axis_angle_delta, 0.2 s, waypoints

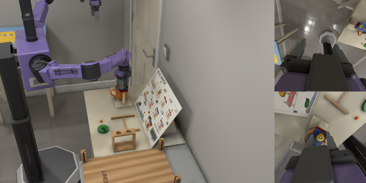R 542 -202 163, 0 0 -100, -83 -56 0, 40. L 499 309 433, 0 0 -100, 0 -100 0, 94. Base. Camera 35 -1701 1227, 30 76 -57, 93 -35 3

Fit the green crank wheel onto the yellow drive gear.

right position: -0.9 -0.9 2.8; rotation: 0.00 -0.11 0.99 0.4; gripper: 4.3
base: 0.0 0.0 0.0
